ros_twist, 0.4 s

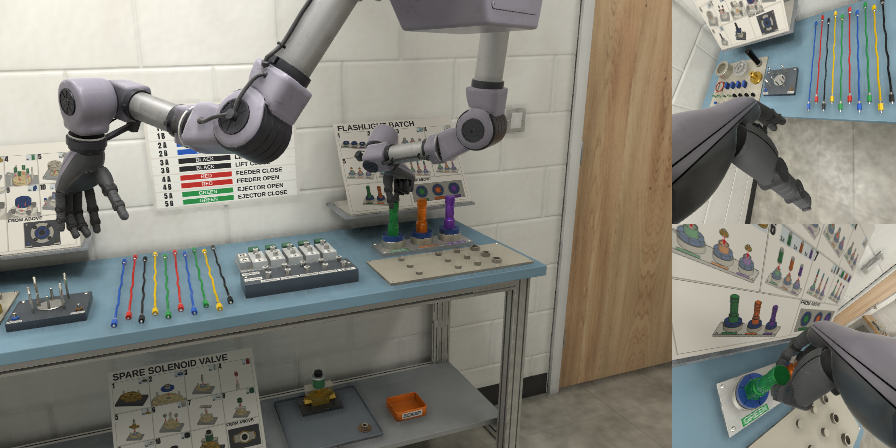R 397 -392 1007, 1 1 -100, 8 -100 -1, 13, tips 14 26 124, 22 64 126, 5 45 63, -12 42 56, -28 40 51. L 492 451 1141, -37 -5 -93, -93 -7 37, 96, tips 15 12 123, 26 -105 124, 5 -106 125, -16 -106 122, -40 -102 103. Base. Camera -441 945 1402, 60 -75 -28, -79 -61 -3

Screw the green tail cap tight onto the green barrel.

right_twist: {linear: {x: 0.000, y: 0.002, z: 0.000}, angular: {x: -0.02, y: 0.00, z: -0.32}}
right_gripper: {position: 0.000}
right_thumb: {thumb_x: 0.000, thumb_y: 0.000, thumb_z: 0.000}
right_index: {index_x: 0.000, index_y: 0.000, index_z: 0.000}
right_middle: {middle_x: 0.000, middle_y: 0.000, middle_z: 0.000}
right_ring: {ring_x: 0.000, ring_y: 0.000, ring_z: 0.000}
right_little: {little_x: 0.000, little_y: 0.000, little_z: 0.000}
left_twist: {linear: {x: 0.000, y: 0.000, z: 0.000}, angular: {x: 0.00, y: 0.00, z: 0.00}}
left_gripper: {position: 0.096}
left_thumb: {thumb_x: 0.000, thumb_y: 0.000, thumb_z: 0.000}
left_index: {index_x: 0.000, index_y: 0.000, index_z: 0.000}
left_middle: {middle_x: 0.000, middle_y: 0.000, middle_z: 0.000}
left_ring: {ring_x: 0.000, ring_y: 0.000, ring_z: 0.000}
left_little: {little_x: 0.000, little_y: 0.000, little_z: 0.000}
cmd_vel: {linear: {x: 0.000, y: 0.000}, angular: {z: 0.000}}
